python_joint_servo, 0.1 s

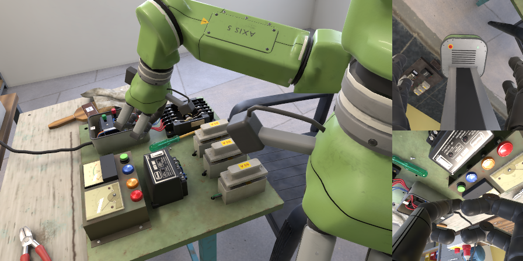R joints -5 15 33 54 149 95 67, 673 -154 912, 38 -1 -93, 1 100 0, 0, tips 0 0 146, 18 12 108, -18 11 108, -18 -11 108. L joints -30 -62 96 84 105 165 -136, 310 68 1032, 1 0 -100, 0 -100 0, 126, tips 18 74 147, 18 -74 147, -18 -74 147, -18 74 147. Torso joints 781. Camera 352 218 1277, 35 -70 -62, -91 -41 -5
right.servo_j([-0.090, 0.260, 0.575, 0.940, 2.599, 1.663, 1.165])
right.gripper.move(0.000)
right.move_thumb(0.000, 0.000, 0.146)
right.move_index(0.018, 0.012, 0.108)
right.move_middle(-0.018, 0.011, 0.108)
right.move_ring(-0.018, -0.011, 0.108)
left.servo_j([-0.517, -1.080, 1.678, 1.474, 1.827, 2.880, -2.367])
left.gripper.move(0.126)
left.move_thumb(0.018, 0.074, 0.147)
left.move_index(0.018, -0.074, 0.147)
left.move_middle(-0.018, -0.074, 0.147)
left.move_ring(-0.018, 0.074, 0.147)
torso.move(0.781)

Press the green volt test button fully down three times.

right.servo_j([-0.091, 0.401, 0.421, 0.832, 2.690, 1.423, 1.270])
right.move_index(0.018, 0.011, 0.108)
left.servo_j([-0.517, -1.082, 1.682, 1.471, 1.826, 2.881, -2.368])
